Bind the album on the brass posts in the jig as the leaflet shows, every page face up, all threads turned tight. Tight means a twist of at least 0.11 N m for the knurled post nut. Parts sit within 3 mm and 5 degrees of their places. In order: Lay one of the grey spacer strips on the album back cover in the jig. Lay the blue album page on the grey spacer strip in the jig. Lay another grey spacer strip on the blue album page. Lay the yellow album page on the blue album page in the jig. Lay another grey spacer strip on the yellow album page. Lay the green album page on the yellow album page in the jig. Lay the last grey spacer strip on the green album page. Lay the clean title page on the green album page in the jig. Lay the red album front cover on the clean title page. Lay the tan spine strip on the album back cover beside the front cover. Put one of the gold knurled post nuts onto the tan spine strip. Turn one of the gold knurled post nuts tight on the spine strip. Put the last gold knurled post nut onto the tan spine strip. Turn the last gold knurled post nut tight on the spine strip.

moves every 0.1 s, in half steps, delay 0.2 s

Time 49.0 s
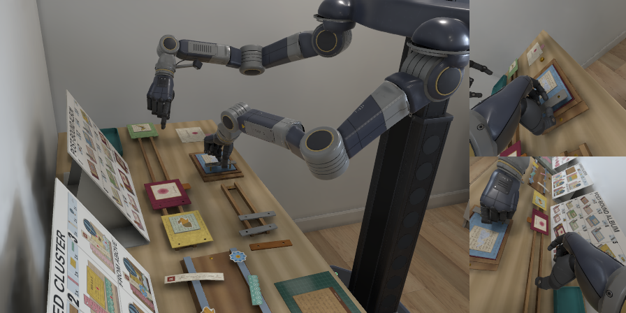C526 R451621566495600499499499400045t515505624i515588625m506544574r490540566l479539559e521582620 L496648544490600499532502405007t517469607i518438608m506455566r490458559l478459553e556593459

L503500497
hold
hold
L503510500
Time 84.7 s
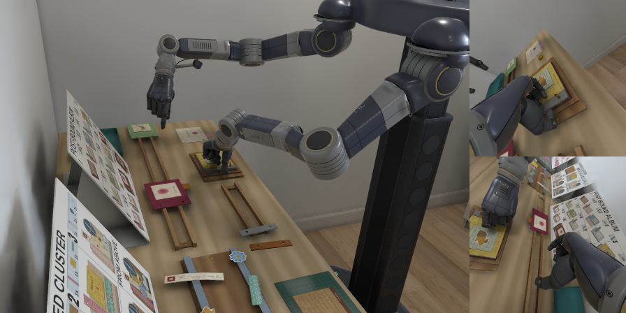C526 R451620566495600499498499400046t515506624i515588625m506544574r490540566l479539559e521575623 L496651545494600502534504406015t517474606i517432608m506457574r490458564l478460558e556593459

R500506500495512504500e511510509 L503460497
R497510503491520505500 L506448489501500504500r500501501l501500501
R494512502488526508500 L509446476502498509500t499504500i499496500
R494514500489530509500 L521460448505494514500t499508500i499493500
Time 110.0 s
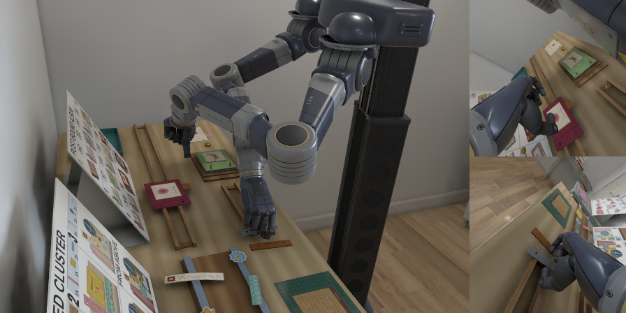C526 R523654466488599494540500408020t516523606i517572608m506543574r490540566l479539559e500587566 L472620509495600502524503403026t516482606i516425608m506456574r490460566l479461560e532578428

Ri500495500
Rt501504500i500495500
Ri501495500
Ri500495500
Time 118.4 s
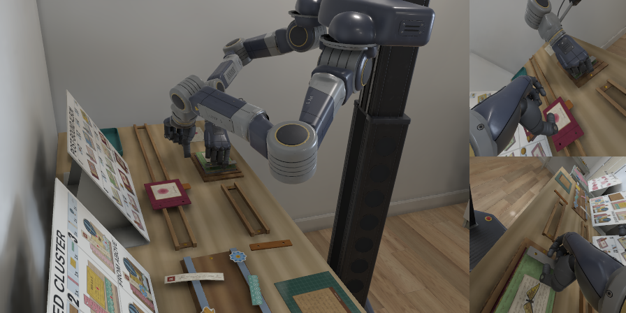C526 R496648544495600502528504404008t517530606i518561608m506544566r490542559l478541554e509580640 L473620510495600502524503403026t516482606i516425608m506456574r490460566l479461560e532578428

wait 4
R501508502
R501512502
R501512502
R502508499
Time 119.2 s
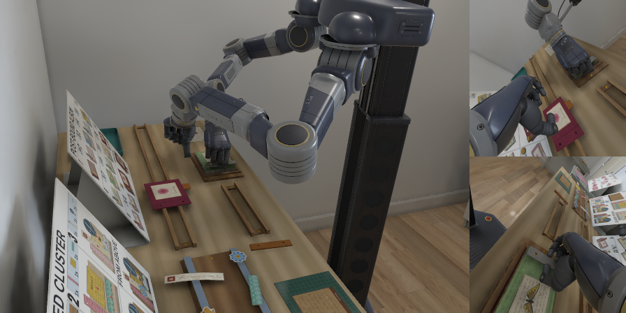C526 R496649544495600502529504404007t517530606i518560607m506544566r490542559l478541554e509581640 L473620510495600502524503403026t516482606i516425608m506456574r490460566l479461560e532578428

R503504500
hold
hold
hold
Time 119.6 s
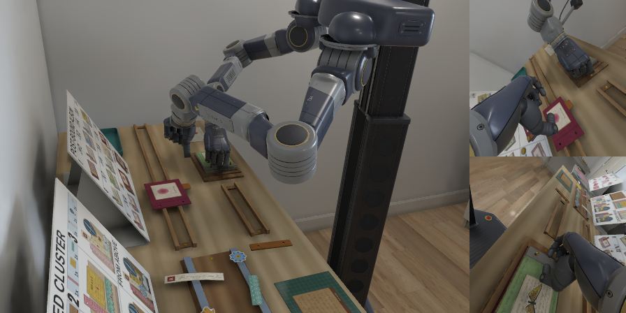C526 R496651544495600502528504404007t517530606i518560607m506544566r490542559l478541554e509582640 L472620510495600502524503403026t516482606i516425608m506456574r490460566l479461560e532578428

Ri500499500
Rt501500500i500499500
Rt500498500i500502500
Rt500496501i500503500
Rt499495500i499505500
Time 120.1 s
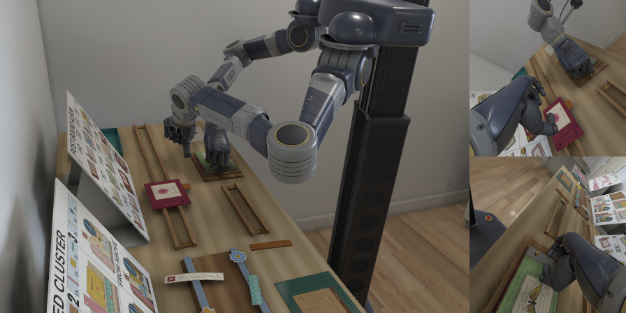C526 R496651544495600502528504404008t517530606i518560607m506544566r490542559l478541554e509582640 L472620510495600502524503403026t516482606i516425608m506456574r490460566l479461560e532578428

Rt499498500i499505500m500500501r500500501l500500501
Rt500499499i499504500m500499504r500498503l500500502
Rm500499505r500498504
Rt501500500m500500505
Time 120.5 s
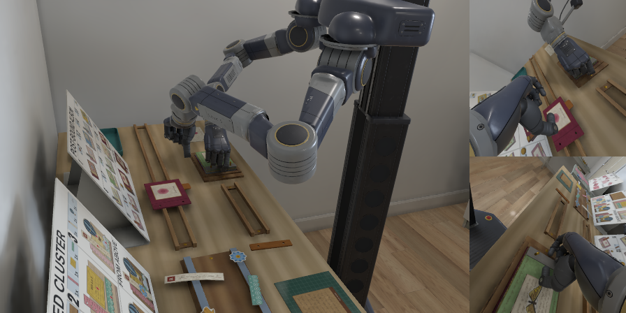C526 R496651544495600502528504404014t516526606i517566607m506544568r490542560l478541554e509582640 L472620510495600502524503403026t516482606i516425608m506456574r490460566l479461560e532578428

Ri500501500m500500504r500499503l500500502
Rr500500502
Rr500500502
Rm500500501r500500502l500500501
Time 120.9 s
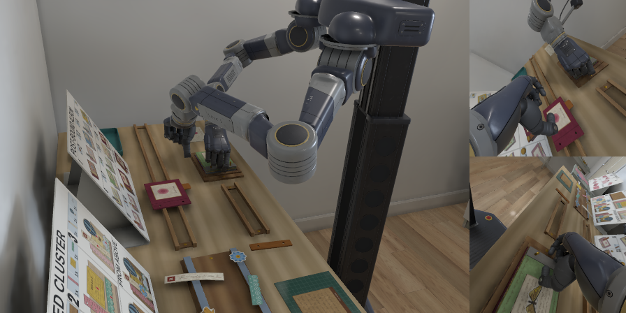C526 R496651544495600502528504404015t517526606i517568607m506544574r490540564l478541557e509582640 L472620510495600502524503403026t516482606i516425608m506456574r490460566l479461560e532578428

R501490502
R501472502r500500501
R498456501l501498502
R493448504e492474507
R475448514499498498500t499497500i499504500l501499501e495472510
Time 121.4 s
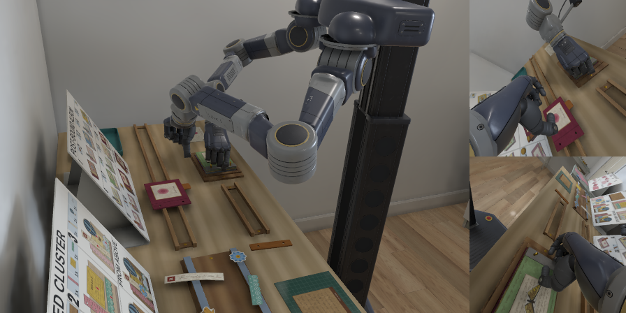C526 R496647544495600502528504404015t517526606i517568607m506544574r490540566l478541558e509580641 L472620510495600502524503403026t516482606i516425608m506456574r490460566l479461560e532578428

R451454526499494498500e498478510
R434458537497492500500e501482510
R425460542497492500500
R419462544498492501500 L502500511500500503500
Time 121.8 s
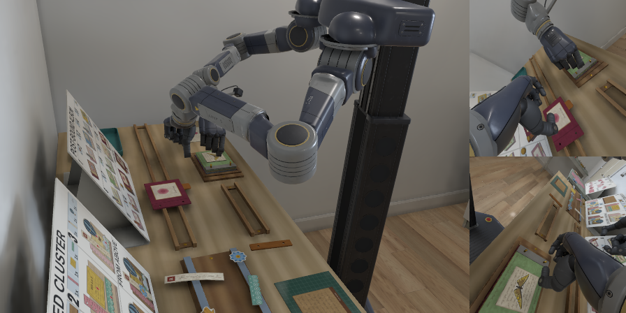C526 R490637547495600501530503405018t517524606i517571607m506544574r490540566l479539559e508575642 L473620509495600502524503403026t516482606i516425608m506456574r490460566l479461560e532578428

R421464543500492500500 L505504530502500506500e493502504
R422464541500492500500 L510508555506498510500
R424464540500494500500e481480485 L512514577510498515500
R435470535497494500500e479478482 L515516593512498516500
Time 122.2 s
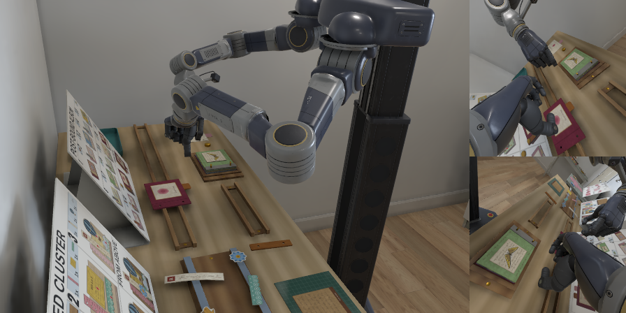C526 R471628557495600500537501407020t516523606i517572607m506544574r490540566l479539559e506572641 L473621514492600503524505403026t516482606i516425608m506456574r490460566l479461560e531579429

R448476529 L515516599512498516500
R460480521 L514516602512500514500
R468484518 L514518602512500508500
R479490513501498502500 L513518600512498505500e465538560
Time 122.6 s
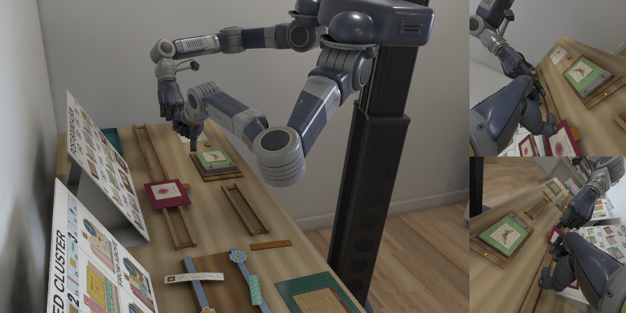C526 R457622564495600498540500408020t516523606i517572607m506544574r490540566l479539559e503568638 L475625534480597511524515404026t516482606i516425608m506456574r490460566l479461560e525587437

L513518600510498502500
L513518600508498501500
L510516600507498499500
R503498500 L510516600505498496500
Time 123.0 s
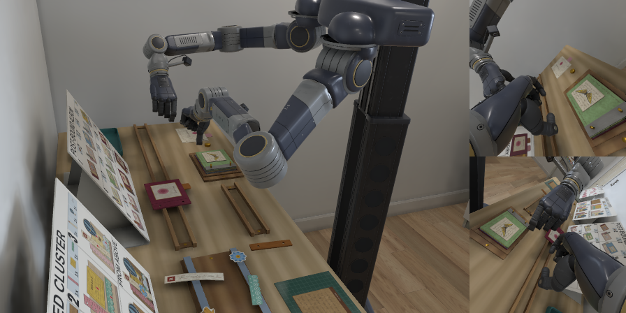C526 R453621566495600498541500409020t516523606i517572607m506544574r490540566l479539559e501567637 L477629557478596518525523406026t516482606i516425608m506456574r490460566l479461560e517595452

R502498499 L510518600500498494500e463508588
L510518600500498494500e464500590
L507516600500498494500
L507516600499498493500
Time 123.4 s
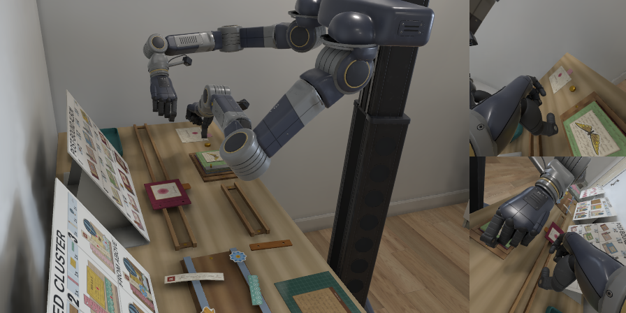C526 R453620566495600498541501409020t516523606i517572607m506544574r490540566l479539559e501567637 L479632577481596520526524407026t516482606i516425608m506456574r490460566l479461560e511598466

L507516600498498491500
L509518593498498494500
L507522581497498497500e494482585
L505524567500498497500e500484569
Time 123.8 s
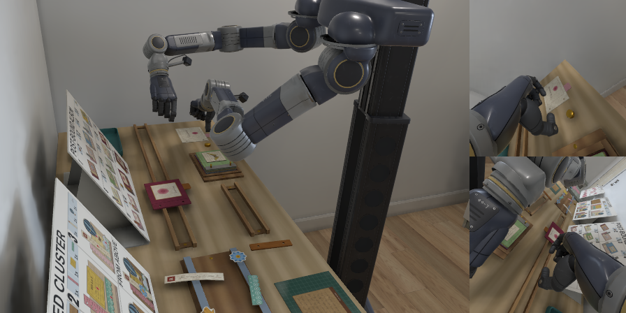C526 R453620566495600498541500409020t516523606i517572607m506544574r490540566l479539559e501567637 L481637602487598518529521407026t516482606i516425608m506456574r490460566l479461560e505596493

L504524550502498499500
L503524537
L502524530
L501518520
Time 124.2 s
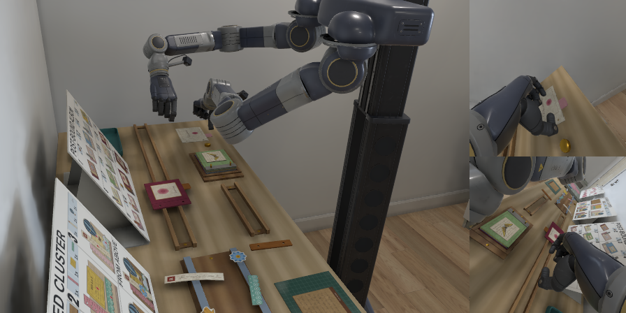C526 R453620566495600498541500409020t516523606i517572607m506544574r490540566l479539559e501567637 L482643616489598517530519407026t516482606i516425608m506456574r490460566l479461560e506594506

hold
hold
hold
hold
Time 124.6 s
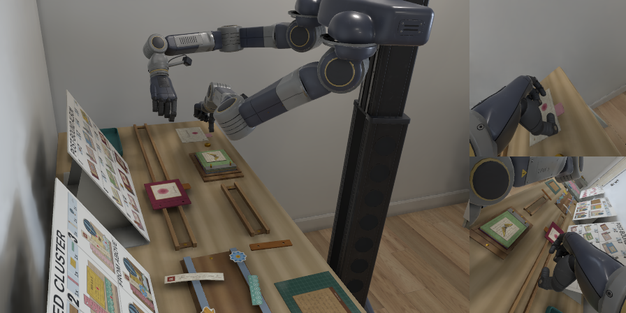C526 R453620566495600498541500409020t516523606i517572607m506544574r490540566l479539559e501567637 L482646619489598517531520407026t516482606i516425608m506456574r490460566l479461560e507594509

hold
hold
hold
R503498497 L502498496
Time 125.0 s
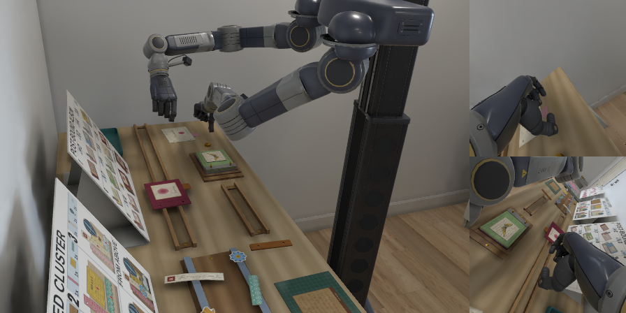C526 R453620566495600498541500409020t516523606i517572607m506544574r490540566l479539559e501567637 L482646619489598517531520407026t516482606i516425608m506456574r490460566l479461560e507594509

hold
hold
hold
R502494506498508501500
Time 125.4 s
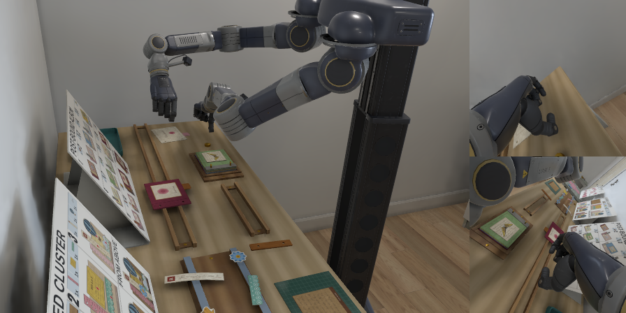C526 R453620566495600498541500409020t516523606i517572607m506544574r490540566l479539559e501567637 L482646619489598517531520407026t516482606i516425608m506456574r490460566l479461560e507594508

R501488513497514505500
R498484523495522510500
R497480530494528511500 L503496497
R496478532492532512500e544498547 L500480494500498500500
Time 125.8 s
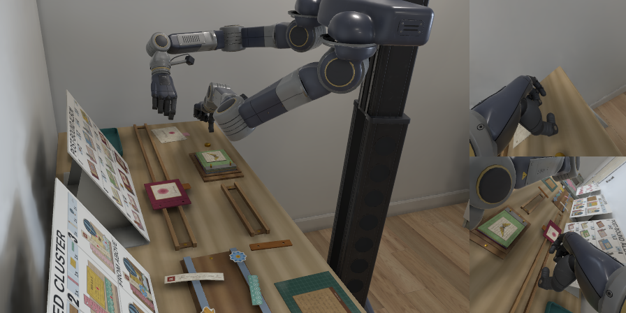C526 R452618569491600497532500405020t516523606i517572607m506544574r490540566l479539559e505567642 L482646619489598517531520407026t516482606i516425608m506456574r490460566l479461560e507594508

R496478532493532514500 L494466487500496500500
R495478534495532515500 L477466464500492500500
R495478534495532515500 L460474442500486500500
R496478532496532514500 L451482426500480500500e492504446
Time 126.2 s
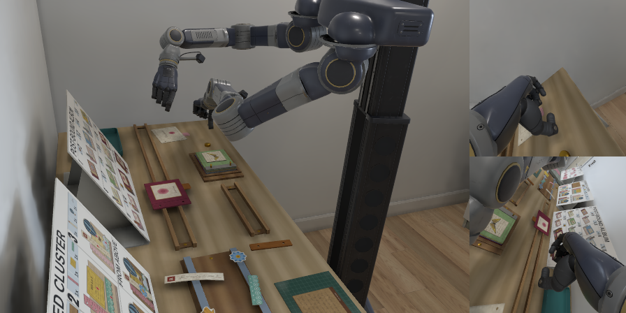C526 R450614577480598495508497400020t516523606i517572607m506544574r490540566l479539559e516567652 L479641616488598517534520408026t516482606i516425608m506456574r490460566l479461560e505594505

R495478531496532514500 L446488420500478500500e496504440
R495476534498526513500 L445494418500478500500
R493474538498518510500 L443494420500478500500
R493476535500512506500e523490514 L444492421500480500500
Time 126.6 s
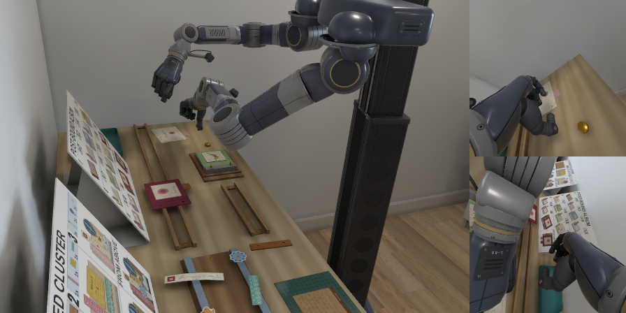C526 R448609584469595498486493401020t516523606i517572607m506544574r490540566l479539559e526566659 L467638599486598515548520415026t516482606i516425608m506456574r490460566l479461560e505596492

R495480528500506503500e514488509 L448494426500482500500
R498488515501502502500 L458494436499486498500
L467494450499490498500
L474494461500494500500
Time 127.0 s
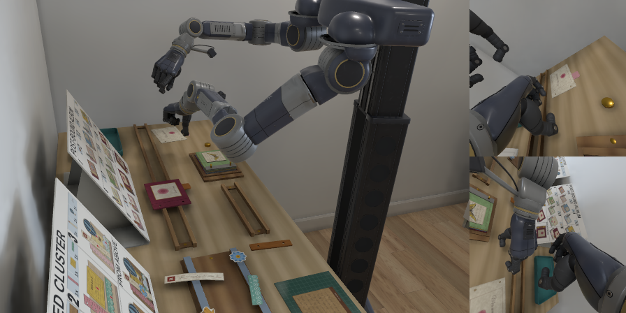C526 R447605591466594499480492402020t516523606i517572607m506544574r490540566l479539559e529565661 L457637584484598513558520421026t516482606i516425608m506456574r490460566l479461560e506597483

L479496470
L490498482
hold
hold
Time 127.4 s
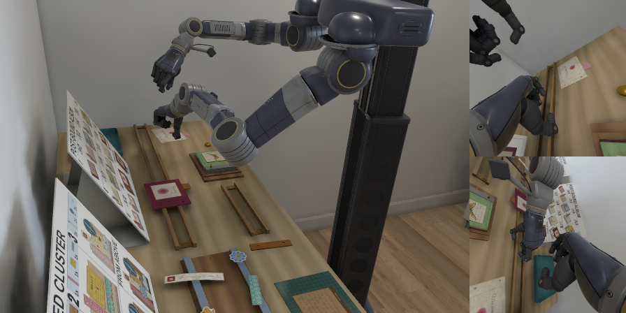C526 R447605591466594500480492402020t516523606i517572607m506544574r490540566l479539559e529564661 L451636577484598513561520423026t516482606i516425608m506456574r490460566l479461560e507597478

L502498499
B500499499
B500494489
B501485472
B501476456
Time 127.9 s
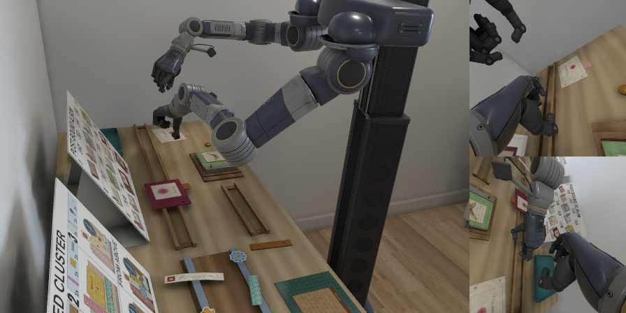C526 R447605593466594500479493402020t516523606i517572607m506544574r490540566l479539559e531564663 L452636579484598513560520423026t516482606i516425608m506456574r490460566l479461560e506597480

B501471447
B500471447
B500476456
B501485472
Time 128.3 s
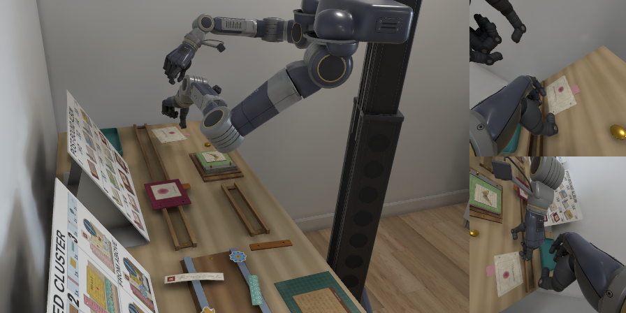C526 R455605625467594505465492407020t516523606i517572607m506544574r490540566l479539559e548564681 L458637610486598515548519415026t516482606i516425608m506456574r490460566l479461560e497597503

hold
hold
hold
hold
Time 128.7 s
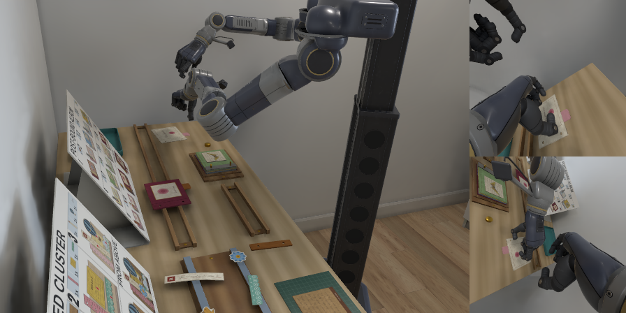C526 R459605634467594507460492408020t516523606i517572607m506544574r490540566l479539559e554564686 L461636619487598516544520412026t516482606i516425608m506456574r490460566l479461560e495597511

hold
hold
hold
hold
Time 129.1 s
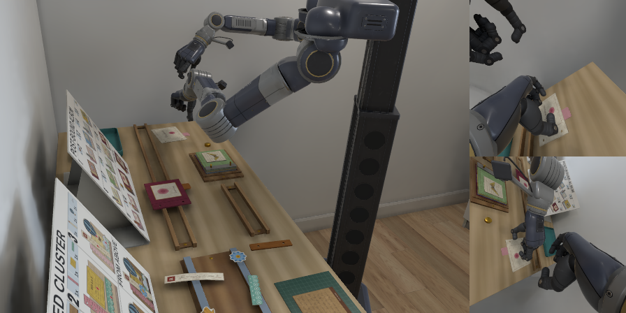C526 R459605635467594506460492409020t516523606i517572607m506544574r490540566l479539559e555564686 L461636620487598515544520412026t516482606i516425608m506456574r490460566l479461560e495597511

L502498496
hold
R503498500
hold
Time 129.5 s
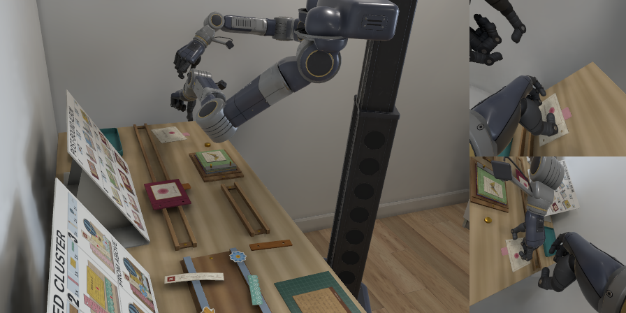C526 R459605634467594507460493408020t516523606i517572607m506544574r490540566l479539559e555564686 L461636619487598516544520412026t516482606i516425608m506456574r490460566l479461560e495597511

hold
hold
L499514498496500495500
L497534500491500492500
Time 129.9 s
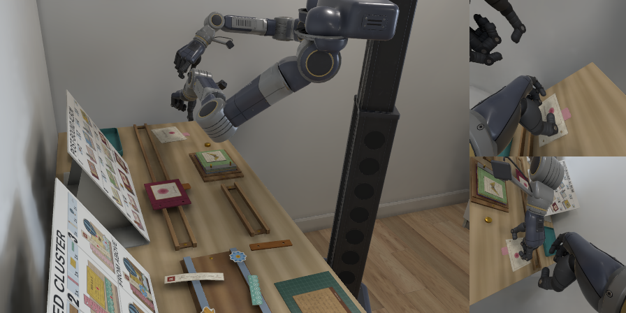C526 R459605635467594507460492408020t516523606i517572607m506544574r490540566l479539559e555564686 L461636620487598516544520412026t516482606i516425608m506456574r490460566l479461560e495597511

L497552503485500489500
L497562505483500486500
L497558503484500488500
L499546498489500491500
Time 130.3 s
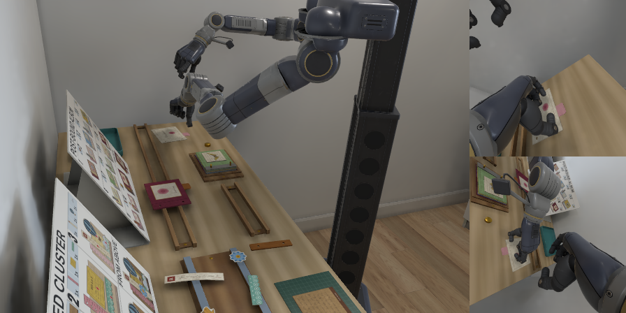C526 R459605635467594507460493408020t516523606i517572607m506544574r490540566l479539559e555564686 L460647620495600505545507411026t516482606i516425608m506456574r490460566l479461560e494596518

L500534497
L502524499499500498500
L502512499
hold
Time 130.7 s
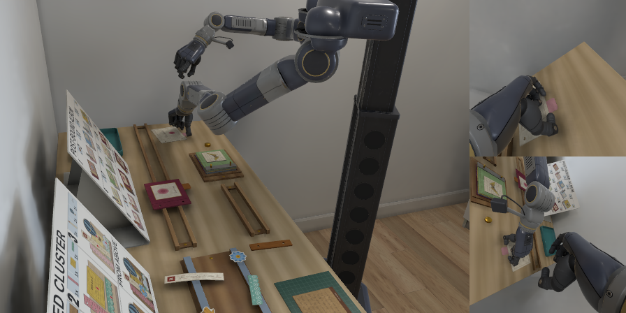C526 R459605634467594507460493408020t516523606i517572607m506544574r490540566l479539559e555564686 L460655620500600500545500411026t516482606i516425608m506456574r490460566l479461560e495596522

L503500497
hold
hold
L500502497
L502506499
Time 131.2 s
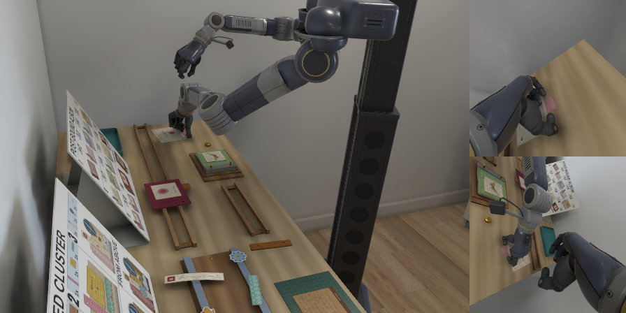C526 R459605634467594507460492408020t516523606i517572607m506544574r490540566l479539559e555564686 L460656620500600500545500411026t516482606i516425608m506456574r490460566l479461560e495597522

L502508499
L503510497i500499500
L503498497
hold
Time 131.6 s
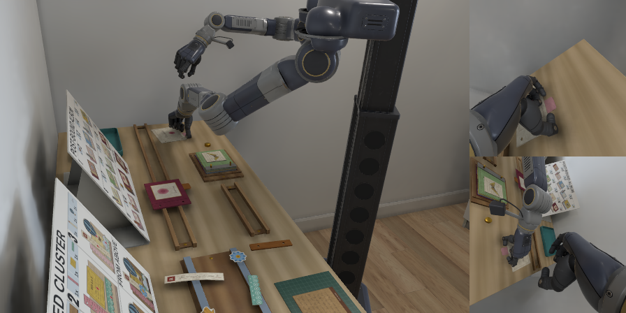C526 R459605634467594507460493408020t516523606i517572607m506544574r490540566l479539559e555564686 L460657620500600500545500411026t516482606i516425607m506456574r490460566l479461560e496597523

hold
hold
hold
hold
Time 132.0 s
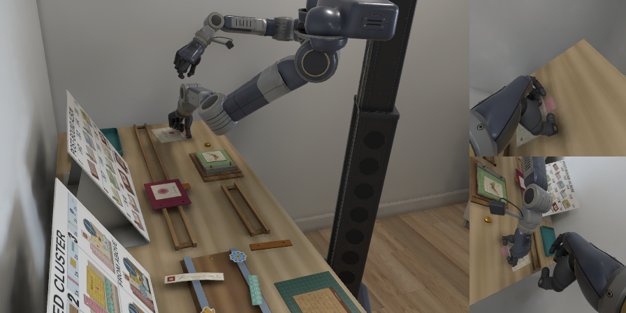C526 R459605635467594507460492408020t516523606i517572607m506544574r490540566l479539559e555564686 L460656620500600500545500411027t516482606i516425607m506456574r490460566l479461560e496597522

Lt501495500i501505500
L502500499
hold
Li500505500
L503502497
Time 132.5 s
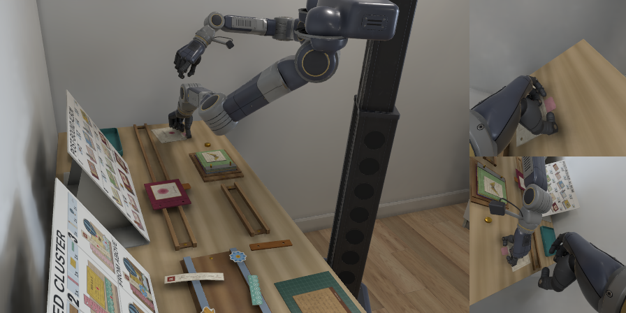C526 R459605635467594507460492408020t516523606i517572607m506544574r490540566l479539559e555564686 L460657620500600500545500411022t517479606i517428607m506456574r490460566l479461560e496597522

L502504499t499502500i500504500
Lt499504500i500504500
Li500504501
L502504496i501504501
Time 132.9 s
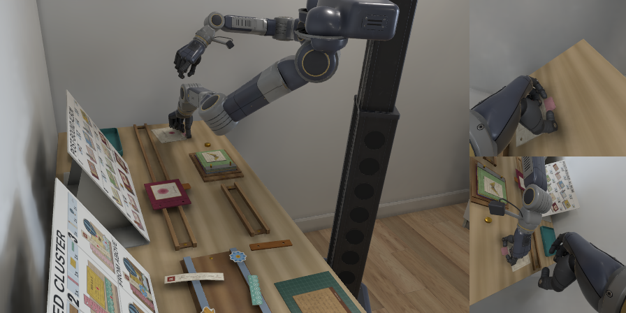C526 R459605634467594507460492408020t516523606i517572607m506544574r490540566l479539559e555564686 L460657621500600500545500411018t517478606i517433607m506456574r490460566l479461560e496597523

Li500504501
Li500504501
Li500505500
hold
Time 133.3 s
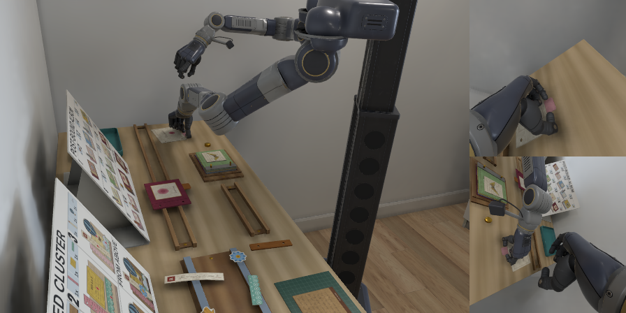C526 R459605635467594507460492408020t516523606i517572607m506544574r490540566l479539559e555564686 L460657621500600500545500411018t516480606i518437607m506457574r490460566l479461560e496597523

Li500505500
L503502495t500498500i500502499
L503504495t501492499i501506497m500500498r500500498l500500498
L502504496t501487497i502510494m500500497r500500497
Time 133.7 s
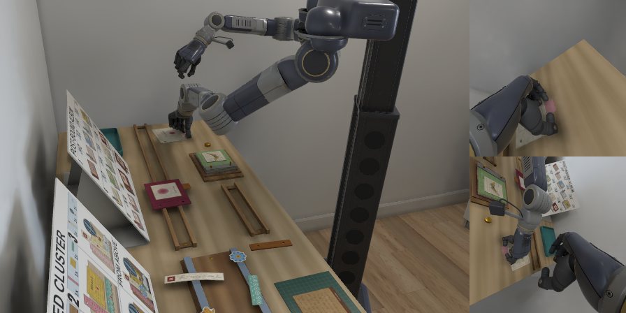C526 R459605634467594507460492408020t516523606i517572607m506544574r490540566l479539559e555564686 L460657621500600501545500411018t516481606i518440608m506457574r490460566l479461560e496597523

Li502512494m500500497l501500497
L502504499i503514493m500500497r500500497l501500497
Li503514492m500500497r500500497
L502504499m500500497l500500498
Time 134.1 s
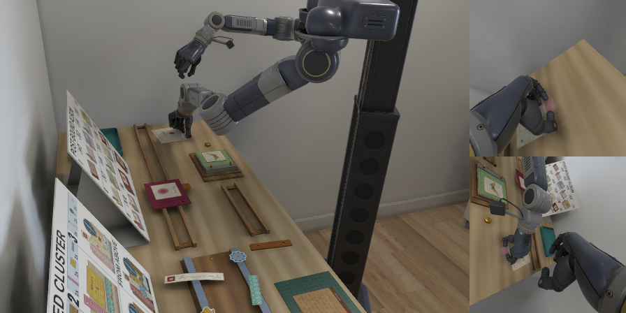C526 R459605634467594507460493408020t516523606i517572607m506544574r490540566l479539559e555564686 L460656620500600500545500411016t517477608i518437609m506457571r490460563l479461557e496597522

Lm500500497r500500497l500500498
hold
Lm500500497r500500497l500499498
hold
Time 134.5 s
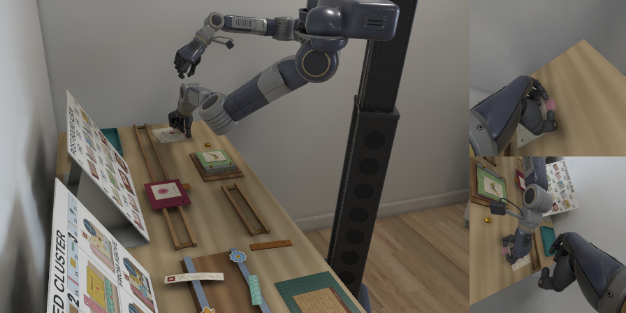C526 R459605634467594507460492408020t516523606i517572607m506544574r490540566l479539559e555564686 L460656620500600500545500411015t517476608i518437609m506456567r491460559l479461554e496597522

L502496499
L502492499t499492495m500499498r499499499l500499498
L502488499
L503484497
L503474497m500499499r500499499l500499499
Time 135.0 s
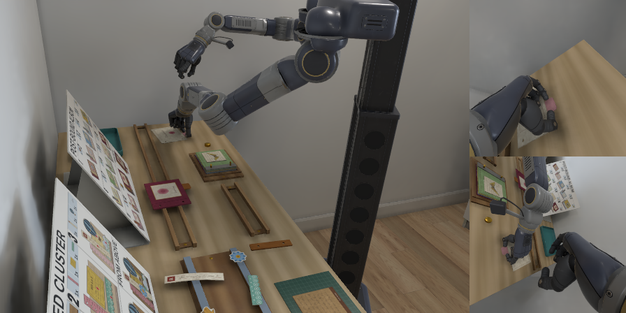C526 R459605635467594507460492408020t516523606i517572607m506544574r490540566l479539559e555564686 L460655620500600500545500411015t518476609i518437609m506456564r490460557l479459552e495596522

L502464499
L502454499
L503446497r500498499
L509446489
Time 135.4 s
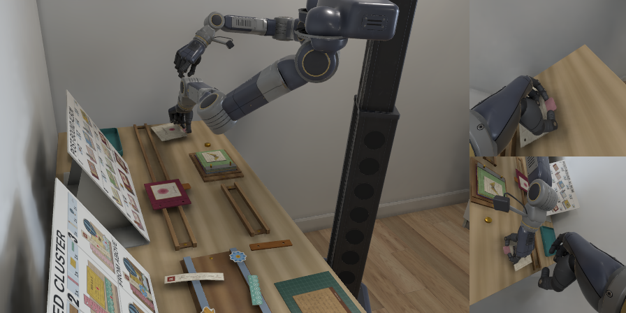C526 R459605634467594507460492408020t516523606i517572607m506544574r490540566l479539559e555564686 L460651620500600500545500411016t518476609i518437609m506455563r490459557l478458551e494595522

L522452473498502501500e489490472
L537466454e496502453
L555484436498504504500e510520435
L565496425498506504500e521530426
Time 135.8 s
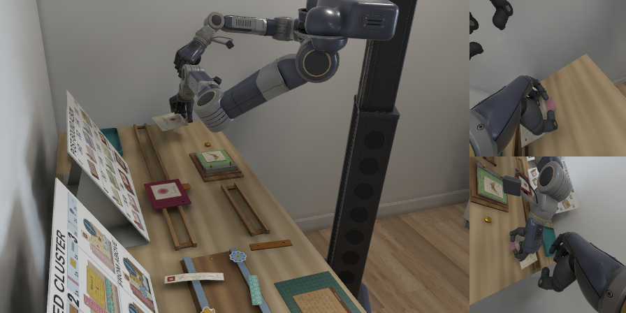C526 R459605635467594507460492408020t516523606i517572607m506544574r490540566l479539559e555564686 L463639617499600500545500410016t518476609i518437609m506455563r490457556l478458551e492593515

L569500421497508503500e528532425
L569500421497508503500e532530427
L569500421497506503500e538528427
L568502420497506503500e543526428
